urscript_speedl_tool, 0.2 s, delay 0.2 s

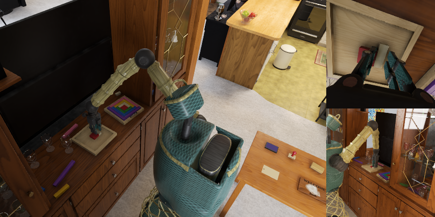R -371 1352 1130, 0 100 1, 52 -1 85, 32. Base. Camera 2307, 6 70 71, 100 -8 0

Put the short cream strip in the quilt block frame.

speedl(in_tool([0.003, 0.007, -0.058, 0.00, 0.00, 0.04]), a=5)
rq_move(182)
set_base([0.000, 0.000, 0.00])
